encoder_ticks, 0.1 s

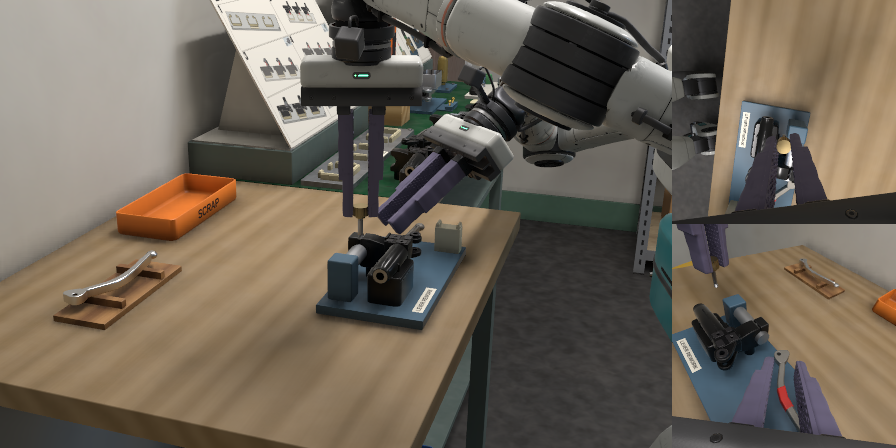R joints 49 50 -43 140 -133 78 41, 473 -105 65, 69 42 -60, 52 -86 0, 26. L joints 115 11 -95 67 -68 100 151, 507 47 136, 0 0 -100, 100 7 0, 16. Torso joints 205. Base. Camera 451 969 455, 8 -93 -35, -100 -9 0
2611,2614,1561,3636,533,2931,2516,26,3354,2177,970,2813,1279,3182,3761,16,205,0,0,2048

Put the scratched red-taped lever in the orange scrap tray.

2606,2608,1553,3627,522,2925,2512,26,3354,2177,970,2813,1279,3182,3761,9,205,0,0,2048
